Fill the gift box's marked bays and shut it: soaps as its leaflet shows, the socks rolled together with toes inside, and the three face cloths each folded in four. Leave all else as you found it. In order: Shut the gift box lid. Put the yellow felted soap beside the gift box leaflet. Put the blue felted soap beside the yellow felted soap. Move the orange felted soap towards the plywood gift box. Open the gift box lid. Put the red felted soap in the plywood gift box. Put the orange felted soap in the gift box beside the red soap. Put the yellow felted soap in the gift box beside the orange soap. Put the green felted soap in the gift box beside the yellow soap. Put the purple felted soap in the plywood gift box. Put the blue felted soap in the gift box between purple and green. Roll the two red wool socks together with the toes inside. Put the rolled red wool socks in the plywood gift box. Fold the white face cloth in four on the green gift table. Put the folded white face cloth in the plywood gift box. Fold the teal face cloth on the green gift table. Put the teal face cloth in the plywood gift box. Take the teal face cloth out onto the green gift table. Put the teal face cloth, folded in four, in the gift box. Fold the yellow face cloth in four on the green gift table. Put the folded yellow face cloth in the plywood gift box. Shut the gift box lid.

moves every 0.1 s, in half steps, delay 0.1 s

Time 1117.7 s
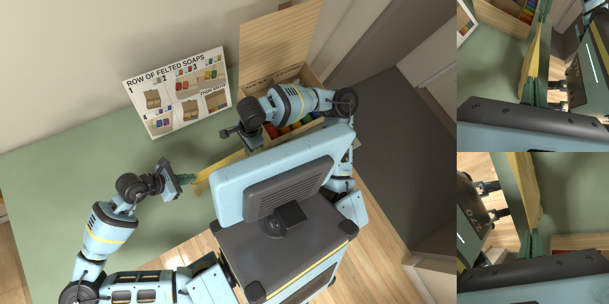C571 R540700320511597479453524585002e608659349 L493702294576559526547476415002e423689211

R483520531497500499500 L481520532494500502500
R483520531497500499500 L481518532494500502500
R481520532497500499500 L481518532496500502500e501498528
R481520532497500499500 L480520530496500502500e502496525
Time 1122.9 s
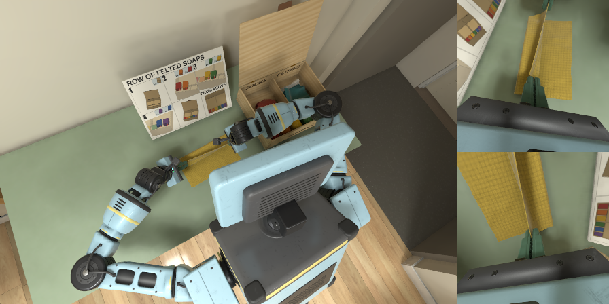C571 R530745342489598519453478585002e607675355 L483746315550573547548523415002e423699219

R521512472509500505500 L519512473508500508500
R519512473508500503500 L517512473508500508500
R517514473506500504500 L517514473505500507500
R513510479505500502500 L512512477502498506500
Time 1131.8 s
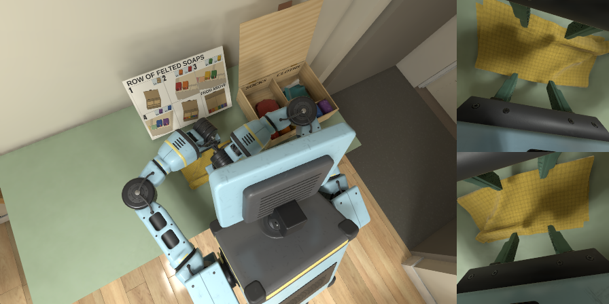C571 R516749311496600508585500552060e580669345 L504751331505600493415500447060e452691276

R500534500e491512499 L500536500
R502526499 L500524500
R500514500 L500514500
R500508500 L500510500
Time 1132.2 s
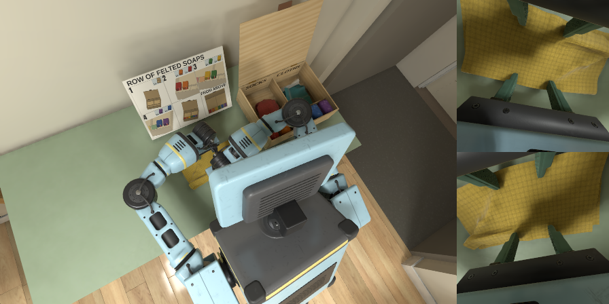C571 R516756311496600507585500552060e578672345 L504758331505600493415500447060e452695276

R500508500 L500508500
L500506500
hold
L500502500
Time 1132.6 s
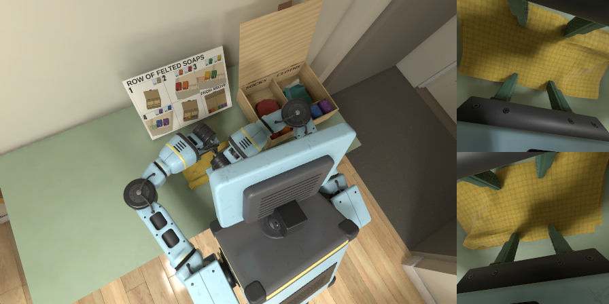C571 R516757311495600508585500552060e578673346 L504759331505600493415500447060e452695276

hold
hold
L500504500
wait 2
R500508500500500500497 L500506500500500500497
hold
R501506502499500498497
L500506500498500501497
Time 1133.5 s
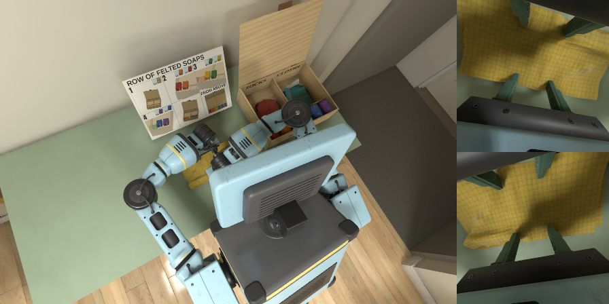C571 R516757311495600507585500552054e578673346 L504759331505600493415501447057e452695276

R503508501500500500497
L500506500500500500497
R503506501500500500497
L498506501498500501497
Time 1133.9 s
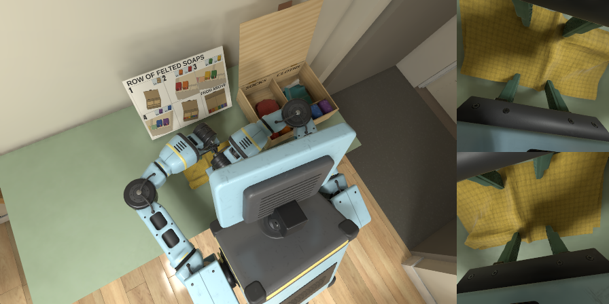C571 R516757311495600507585501553049e578673346 L504759331505600493415501447052e452695276

R500508500499500498497
L499506498500500500497
R500506500500500500497
L497506499498500501497
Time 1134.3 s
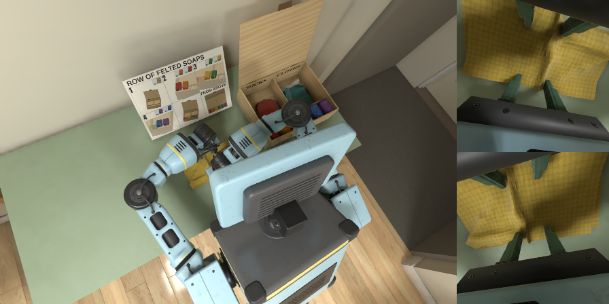C571 R516757311495600507585500553046e578673346 L504759331505600493415500447046e452695276

R501506502500500500497
L500506500498500501497
R501508502500500500497
L497506499499500498497
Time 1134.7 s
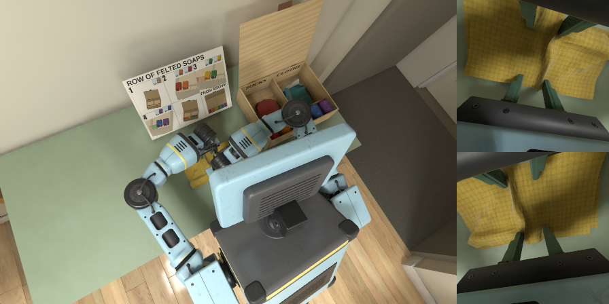C571 R516757311495600507585501553038e578673346 L504759331504600493415500447040e452695276

R503506501499500498497
L497506499498500501497
R500508500500500500497
L500506500500500500497
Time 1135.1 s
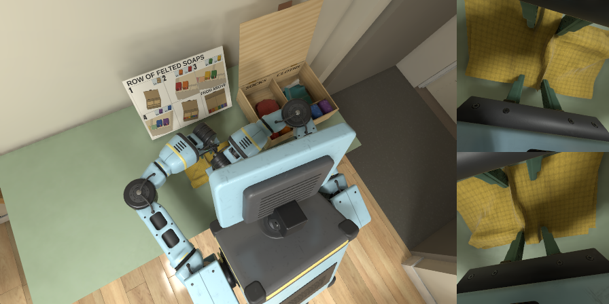C571 R516757311495600507585500553035e578673346 L504759331505600493415500448035e452695276

R501506502502500499497
L498506501500500500497
R500508500500500500497
L500506500498500501497
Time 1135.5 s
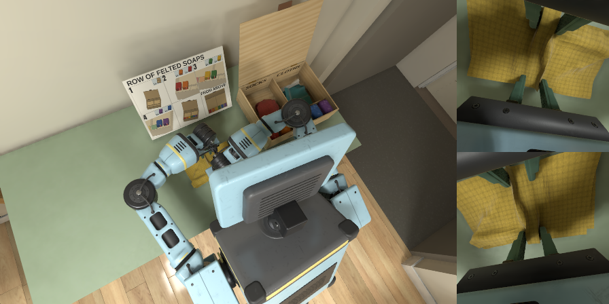C571 R516757311495600508585500553027e578673346 L504759331505600493415501448029e452695276

R503506501499500498497
L500506500500500500497
R501508502500500500497
L497506499498500501497
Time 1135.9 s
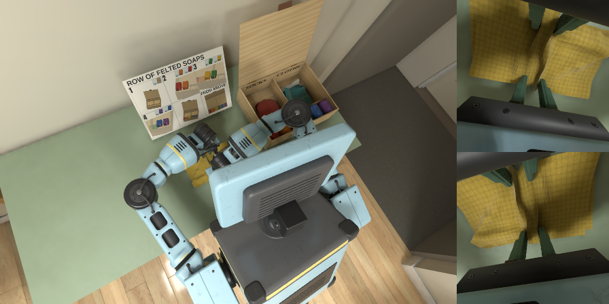C571 R516757311495600507585500553022e578673346 L504759331504600493415500448024e452695276

R503506501499500498497
L498506501499500498497
R500508500500500500497
L499506498500500500497
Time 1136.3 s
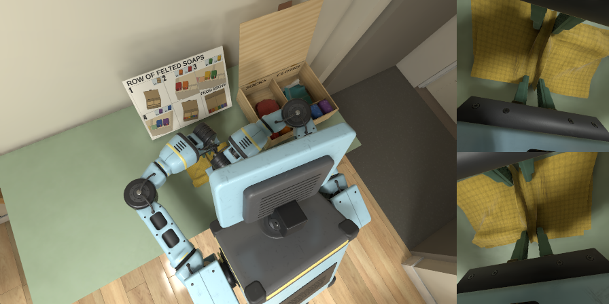C571 R516757311495600507585500553016e578673346 L504759331505600493415501448018e452695276

R501506502500500500497
L498506501498500501497
R500508500499500498497
L500506500500500500497
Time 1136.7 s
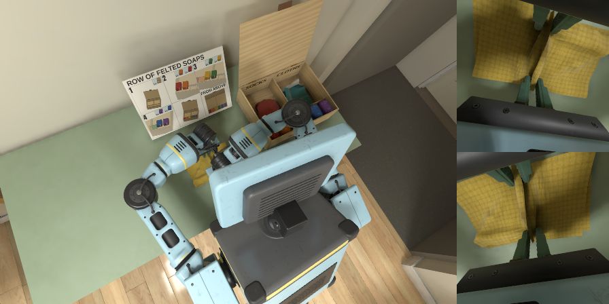C571 R516757311495600507585500553011e578673346 L504759331505600493415500448013e452695276

R503506501500500500497
hold
R500508500500502500497
hold
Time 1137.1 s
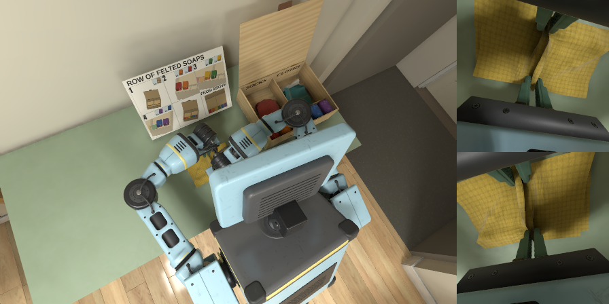C571 R516757311495600507585501553005e578673346 L504759331505600493415500448011e452695276

hold
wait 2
R500508500499500498508
hold
hold
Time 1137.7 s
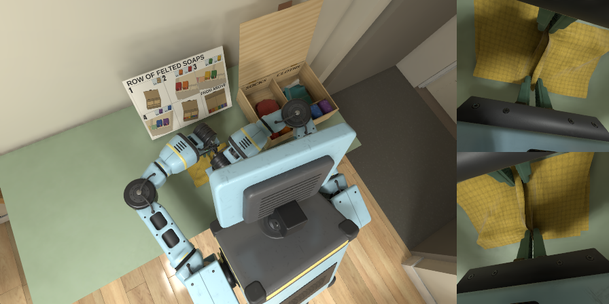C571 R516757311495600507585500552005e578673346 L504759331505600493415500448011e452695276

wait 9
R502504499500500500505 L498504501498500501497
R502502499 L498502501
L498502501500500500497
hold
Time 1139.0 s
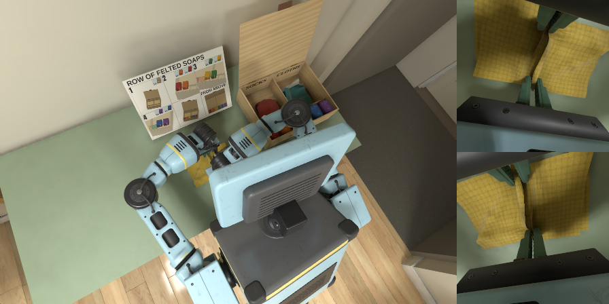C571 R516757311495600508585500552005e578673346 L504759331504600492415500448010e452695276

L500502500500500500497
hold
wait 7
R500490500500498500500 L500488500500498500500
R500476500500496500500 L500474500500496500500
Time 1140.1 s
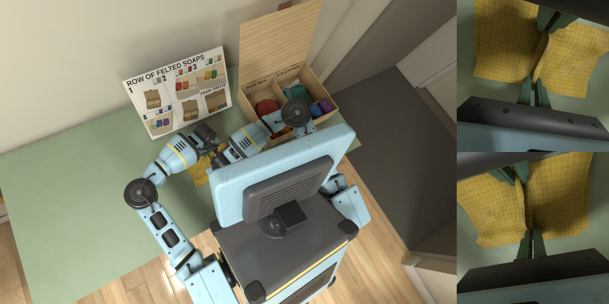C571 R516757311495600508585500552005e578673346 L504759331504600493415500448009e452695276

R501464502500496500500 L500462500500496500500
R501456502e514472498 L499456498500496500500
R501452502500498500500e513468495 L498452501
R499452503500496500500 L499452503500498500500
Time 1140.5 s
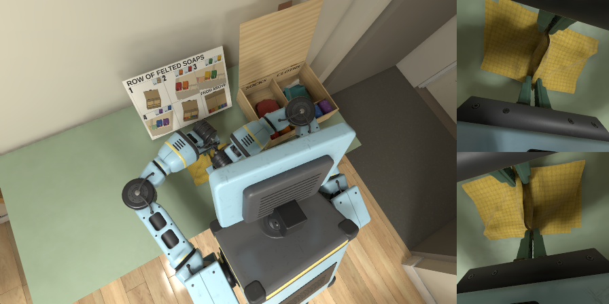C571 R516750311495600508584500554005e580669345 L504752331505600493416500445009e452691276

R500454504499496498500 L499452503500496500500e504466500
R500452504500496500500 L501452502500496500500e504470500
R502454506500496500500 L499452503500496500500e501476497
R502454506500494500500 L499454503499494498500e502478499
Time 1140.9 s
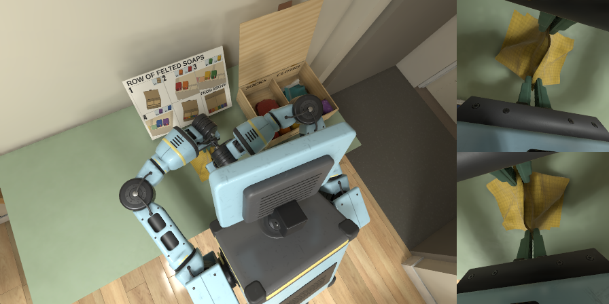C571 R516740312495600507583500556005e583663345 L503742332505600493417500444009e452685276

R500452506500494500500 L499452503500494500500
R499452507498494501500 L499452503500494500500
R501456508499494498500 L497454503500494500500
R500456506500494500500 L497454503500494500500
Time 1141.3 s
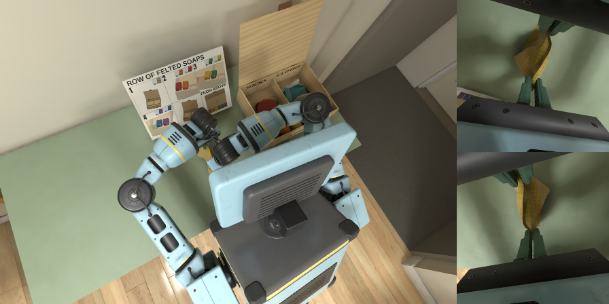C571 R516729313495600507580500560005e587659344 L503731332505600493420500440009e453680275

R502466506 L499462503500496500500
R502476506500498500500 L498476501500498500500
R501488502 L498488501500498500500
hold
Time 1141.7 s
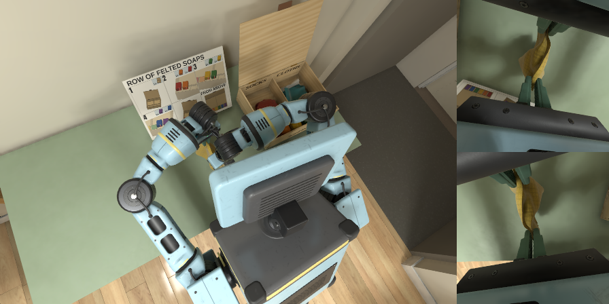C571 R517720314494600507578500563005e589657344 L503722333505600494422500437009e454676275

hold
R500500500
hold
hold
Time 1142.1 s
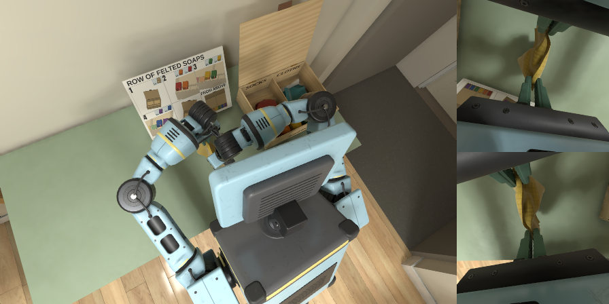C571 R517720314495600507578500563005e589657344 L503721333505600494423500437009e454676275

hold
hold
hold
hold
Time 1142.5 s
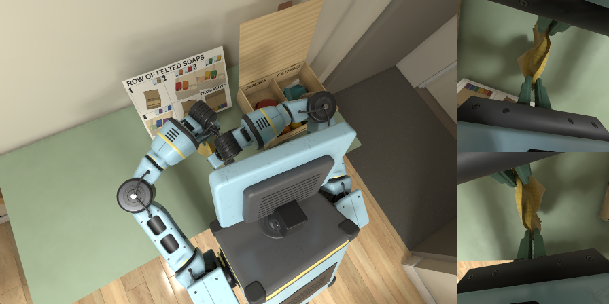C571 R517720314495600507578500563005e589657344 L503722333505600494422500437009e454676275

hold
hold
hold
hold
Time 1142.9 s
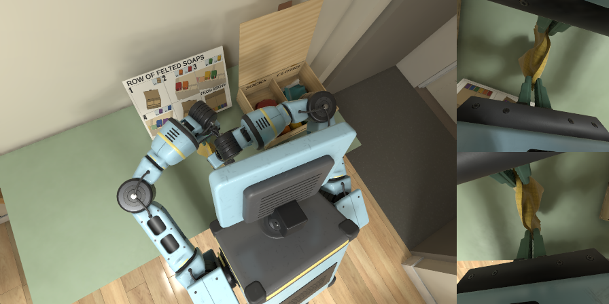C571 R517720314495600507578500563005e589657344 L503722333505600494422500437009e454676275

R501498502500498500500 L501498502
R503484507500492500500 L502484504500494500500
R511470515500486500500 L503468507500486500500
R516456523500482500500e532488504 L506456510500480500500
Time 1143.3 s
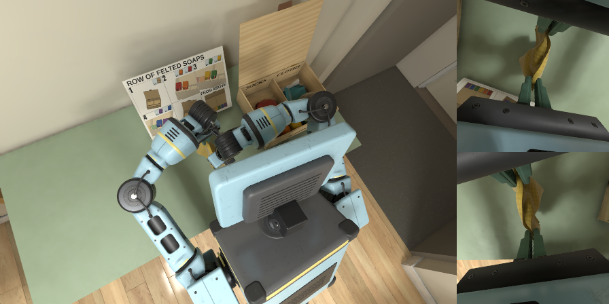C571 R517719315494600507576500565005e590657344 L503720333506600494424500435009e455675275

R521448530500476500500e536488504 L507450512500476500500
R524450531500472500500e538494508 L507454512500476500500
R524462531500472500500e537500510 L510462513500476500500
R525470533500474500500 L514472512500474500500
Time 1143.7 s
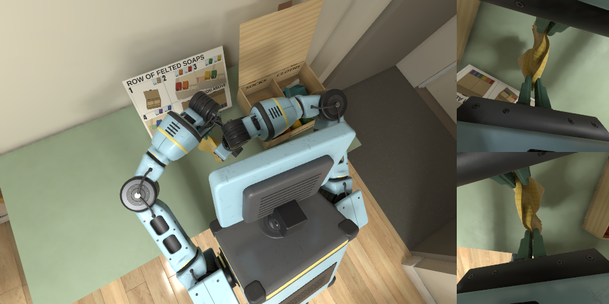C571 R522708321493600506564500577005e598655345 L504710336506600495436500423009e458670276

R525476533500472500500 L514474512500474500500
R525478533499472498500 L514478512500476500500
R525482535499472498500 L515480511502476499500
R527484534500472500500 L518482512502474499500
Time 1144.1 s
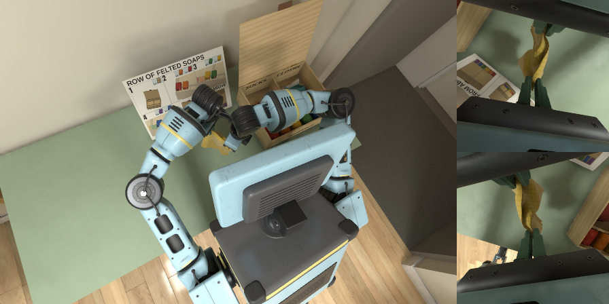C571 R528702328493600504546500589005e605657348 L507704339507600496452500412009e462666277

R527484534500474500500 L520484511500474500500
R525486535500474500500 L521488513501476502500
R525490535500472500500e528508505 L521488513501476502500
R525494535500472500500e528508505 L521490515502474499500
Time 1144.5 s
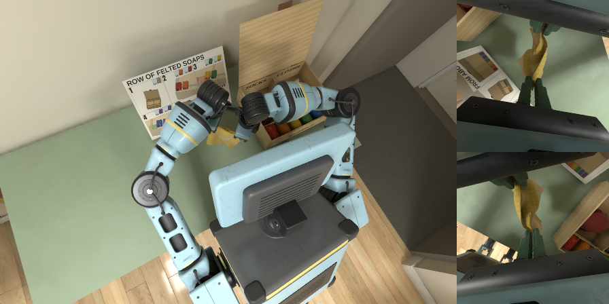C571 R534699336492600502526500596005e612660350 L511701341508600498470500405009e467663279

R525494535502472499500 L523494514502476499500
R525496535502472499500 L526496515502476499500
R528498536502472499500 L528498514503476501500
R529498538503474501500 L529496516503474501500
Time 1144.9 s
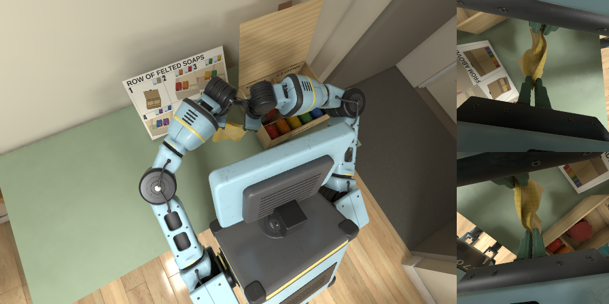C571 R539697342492600501508500600005e618662351 L516699344508600500486501401009e472661281

R529498538504474500500 L530496515504474500500
R531498537504472498500 L532498515504476500500
R531498537504472498500 L535500516503476501500
R529498538503472501500e526508500 L537500517503476501500
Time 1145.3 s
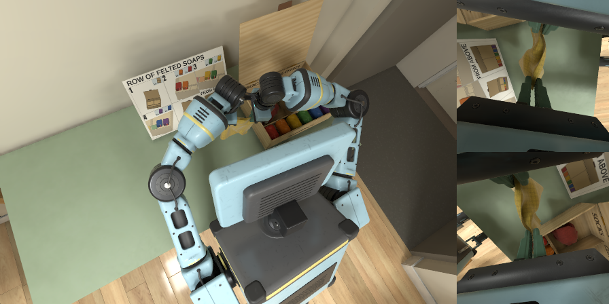C571 R546697351492600501484497599005e624666352 L523698348507600504508504400009e478660283

R529498538503474501500e528508499 L537498515504476500500
R523500529503480501500e522508500 L529498512503482501500
R517500519502486499500 L519500509503488501500
R508500510502492499500 L509500505502494499500
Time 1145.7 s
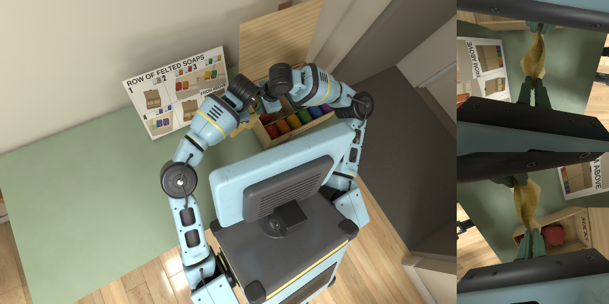C571 R552697359491600502467495594005e630668352 L530698350505600507524506403009e485659285

R502500504 L503500501500498500500
hold
hold
hold
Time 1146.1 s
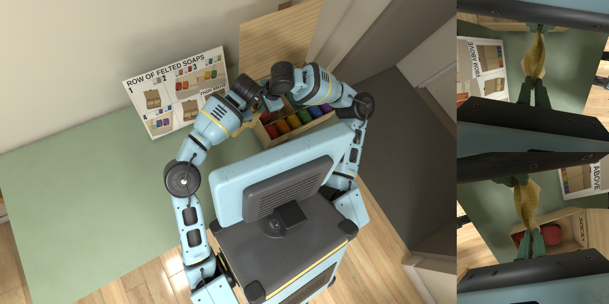C571 R554697360491600502462495593005e631668352 L532698351504600508528506404009e487659285

hold
hold
hold
hold
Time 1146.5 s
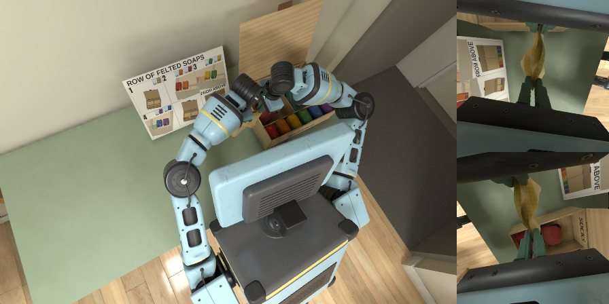C571 R554697360491600502463495593005e631668352 L532698351504600508528506404009e487659285

B500499500
B501496500
B501493500
B502489500
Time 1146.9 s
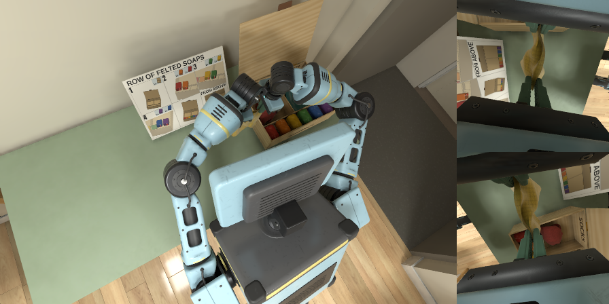C571 R554697361492600503463494593005e631668353 L533698352505600508528506404009e487659286

B503486500
B503483500
L500500500 B504480500
B504476500
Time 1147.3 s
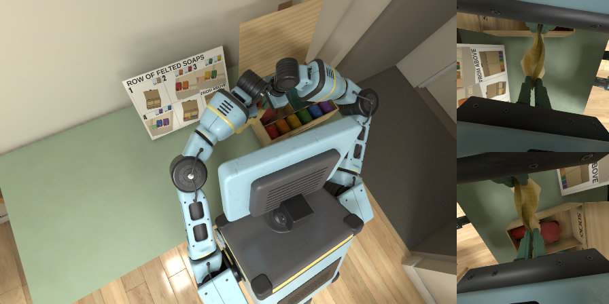C571 R559697365492600502463495593005e636668357 L537698356505600508527506404009e492659289

B505474500
B505471500
B506469499
B506467499
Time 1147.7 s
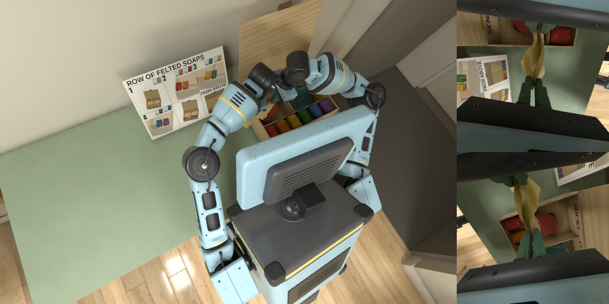C571 R568697372492600502463495593005e645668364 L546698363505600508527506404009e500659297

B506466500
B506465500
B507464500
B507462500
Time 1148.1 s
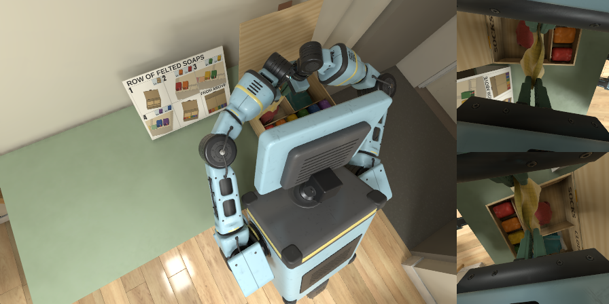C571 R580697382491600502463495593005e657668374 L558698373504600508527506404009e512659307

B507462500
B507462499
B507462499
B507463500
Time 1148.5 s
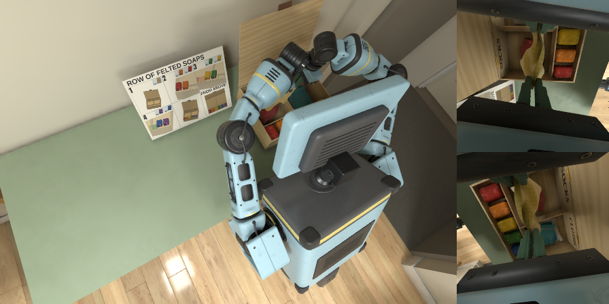C571 R593697393491600502463495593005e670668385 L572698384504600508527506404009e526659318

B507464500
B506465500
B506467500
B506469500
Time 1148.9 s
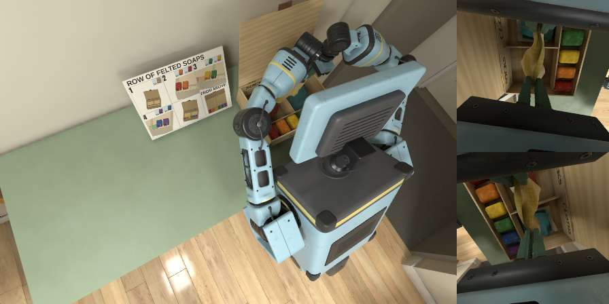C571 R604697403491600502463495593005e683668395 L583698393504600508527506404009e538659329

B506471500
B505473500
B504475499
B504478499
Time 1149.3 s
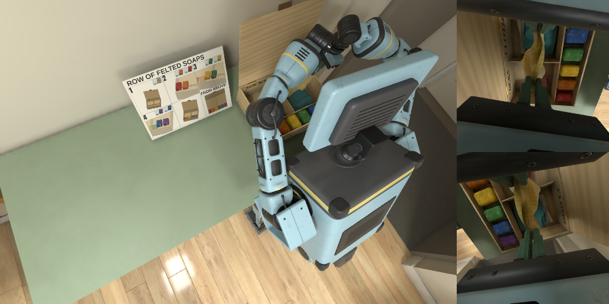C571 R616697413491600502463495593005e693668404 L595698403504600507527506404009e549659337

B503482500
B503485500
B502488500
B502492500
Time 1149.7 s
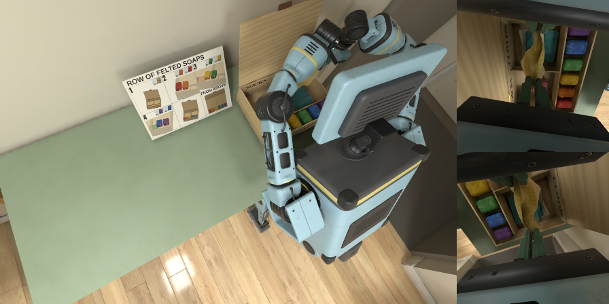C571 R623697418491600502463495593005e700668409 L602698409504600507527506404009e555659343

B501495500
hold
hold
hold
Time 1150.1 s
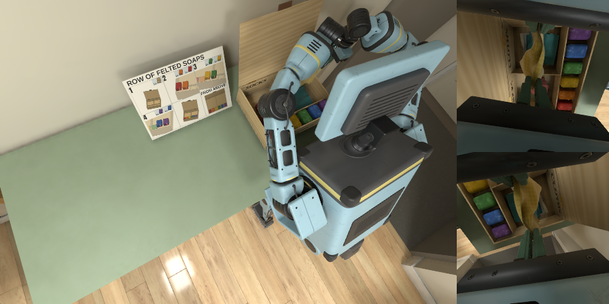C571 R625697420491600502463495593005e702668411 L604698410504600507527506404009e557659344

hold
hold
hold
hold
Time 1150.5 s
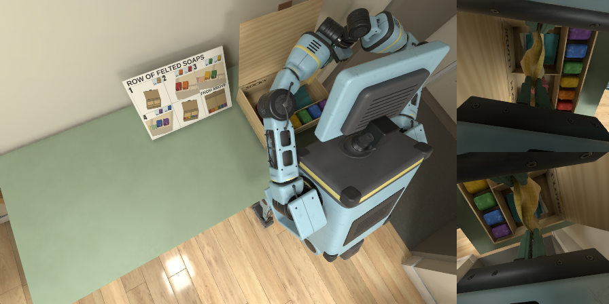C571 R625697419491600502463495593005e702668411 L603698410505600508527506404009e557659344

hold
hold
hold
hold
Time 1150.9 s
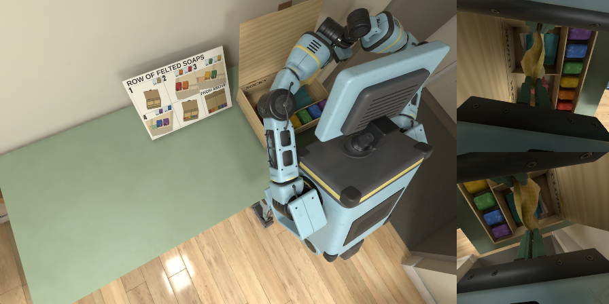C571 R625697419491600502463495593005e702668411 L603698410505600508527506404009e557659344

hold
hold
R496508510503500501500 L496508510503500501500
R490516522505500502500 L490518522505500502500
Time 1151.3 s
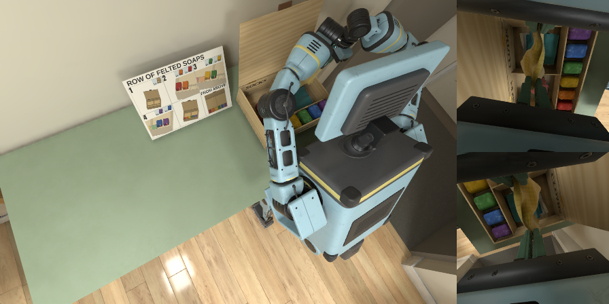C571 R625697419491600502463495593005e702668411 L603698410505600508527506404009e557659344

R484526529508498503500 L486526530508500503500
R482532534510498504500 L484532535510498504500
R483538533513500505500 L483536533513498505500
R485540530513500505500 L485540530513500505500
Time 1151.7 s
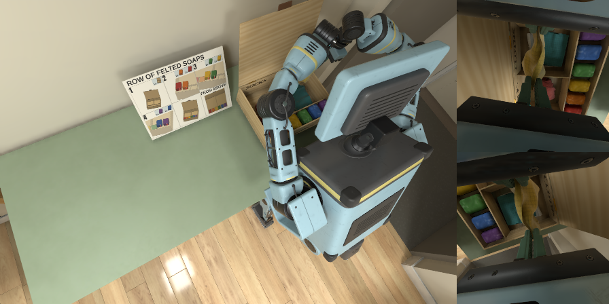C571 R622702425489599508463489592005e701671412 L601704416502599513527512405009e557661346

R487544525511500506500 L487542525510500504500
R489544520510500504500 L488544523510500504500
R492546516508500503500e503514503 L491546519509500505500
R492546512508498503500 L491546515508500503500
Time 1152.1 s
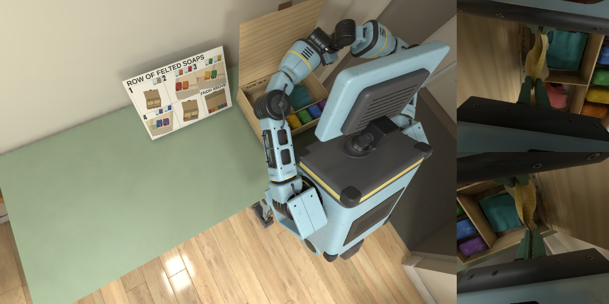C571 R619711431486598517463479591005e701676413 L598713422499598522527521406009e555665347

R495538509506498504500 L495538509507500501500
R498524505503500503500 L496526506
R499512503 L499512503
L500502500501500502500
